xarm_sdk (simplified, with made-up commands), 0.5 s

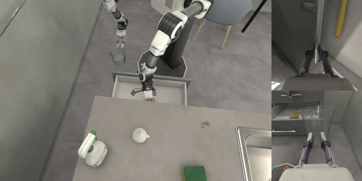R 473 -84 168, 64 71 -31, 74 -67 -1, 20. L 636 470 181, 32 64 -70, -51 -51 -70, 11. Camera 959 728 1159, -30 -38 -88, -79 62 0
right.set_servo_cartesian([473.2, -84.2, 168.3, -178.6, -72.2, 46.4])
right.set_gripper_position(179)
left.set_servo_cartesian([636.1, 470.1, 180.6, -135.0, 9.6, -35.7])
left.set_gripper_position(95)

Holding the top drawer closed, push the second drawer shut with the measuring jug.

right.set_servo_cartesian([473.0, -83.7, 121.6, -178.7, -72.5, 46.4])
right.set_gripper_position(5)
left.set_servo_cartesian([641.5, 475.7, 183.7, -134.4, 9.4, -35.7])
left.set_gripper_position(0)
